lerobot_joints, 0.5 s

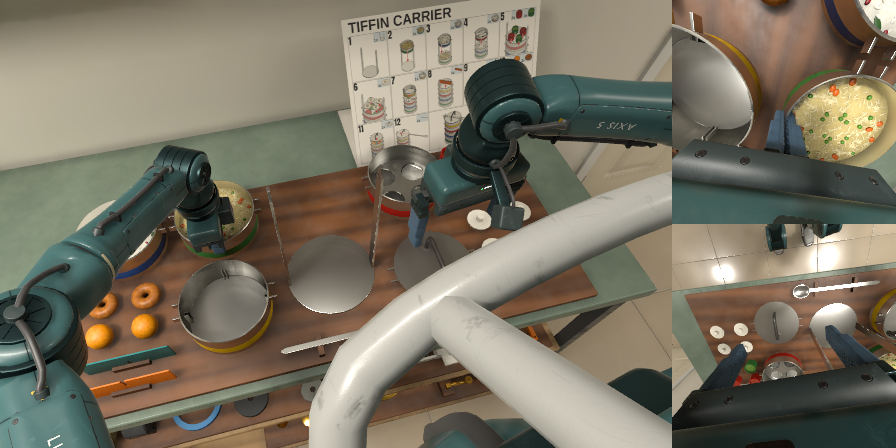R joints 99 46 -84 117 -79 98 -107, 384 -160 253, 0 0 -100, 0 100 0, 110. L joints 89 20 -110 58 100 -72 -61, 591 167 69, 0 0 -100, 99 -11 0, 3. Torso joints 452. Base. Camera 129 99 748, 52 -18 -83, -35 -94 -2
{"right_j1.pos": 99.1, "right_j2.pos": 45.8, "right_j3.pos": -84.1, "right_j4.pos": 117.3, "right_j5.pos": -78.6, "right_j6.pos": 98.0, "right_j7.pos": -107.4, "right_grip.pos": 100, "left_j1.pos": 88.7, "left_j2.pos": 20.4, "left_j3.pos": -109.8, "left_j4.pos": 57.6, "left_j5.pos": 100.3, "left_j6.pos": -72.3, "left_j7.pos": -60.9, "left_grip.pos": 3, "t1.pos": 452.2, "forward.pos": 0.0, "left.pos": 0.0, "turn_left.pos": 0.0}

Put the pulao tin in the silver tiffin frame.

{"right_j1.pos": 99.2, "right_j2.pos": 45.9, "right_j3.pos": -84.0, "right_j4.pos": 117.5, "right_j5.pos": -78.5, "right_j6.pos": 98.0, "right_j7.pos": -107.2, "right_grip.pos": 100, "left_j1.pos": 93.6, "left_j2.pos": 21.3, "left_j3.pos": -110.1, "left_j4.pos": 61.6, "left_j5.pos": 102.4, "left_j6.pos": -75.1, "left_j7.pos": -58.5, "left_grip.pos": 0, "t1.pos": 451.9, "forward.pos": -0.1, "left.pos": -0.2, "turn_left.pos": 0.0}
